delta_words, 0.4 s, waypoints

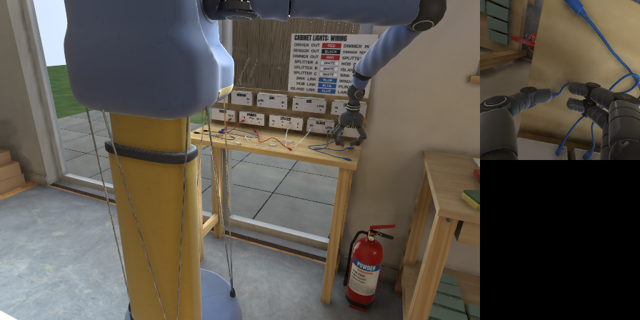R 528 496 1466, 1 99 11, -99 -1 16, 24, tips 0 -24 158, 15 23 160, -15 22 160. Camera 1377, 1 37 93, 100 -1 0

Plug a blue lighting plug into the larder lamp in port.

R up 13 away 1 tipaway 0 close 6t500505499i500497499m500497499
